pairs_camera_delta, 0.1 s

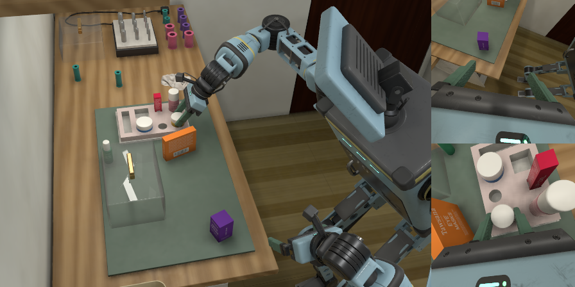R -126 -86 1656, -60 64 49, -16 -69 70, 44. L 187 215 1153, -33 -2 94, 92 -23 31, 110. Base. Camera 1155, 4 -72 -70

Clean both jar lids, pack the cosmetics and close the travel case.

R: position x=+0 y=+1 z=+1 rotation rx=+0.0 ry=+0.0 rz=+0.0 grip=-3 | L: position x=+0 y=+0 z=+0
